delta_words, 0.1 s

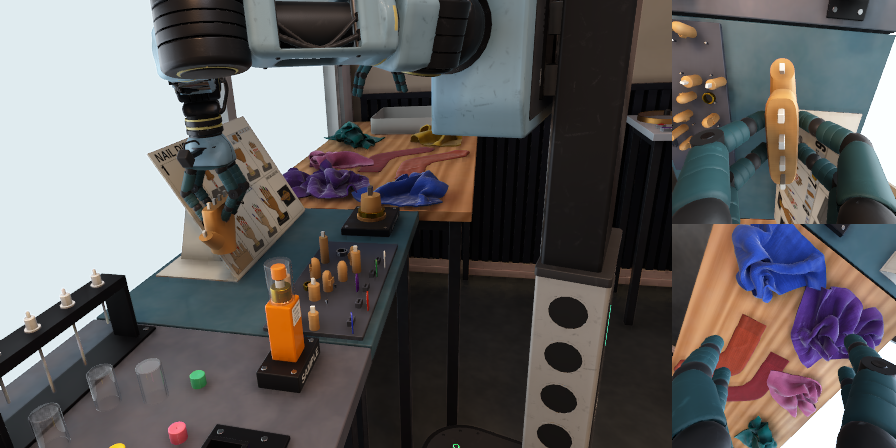R 110 157 1410, 0 100 0, -96 0 -28, 112, tips 19 -66 131, 19 66 131, -19 66 131, -19 -66 131. L -227 277 824, 0 100 0, -98 0 21, 22, tips 19 18 130, 19 -21 131, -19 -20 131, -19 19 131. Base. Camera 1275, -3 36 93, 100 7 0

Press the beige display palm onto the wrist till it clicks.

R right 0 L right 60 up 10 away 37 cw 2 tipright 1 close 15t500470483i500545469m500546467r500456468 B500500500
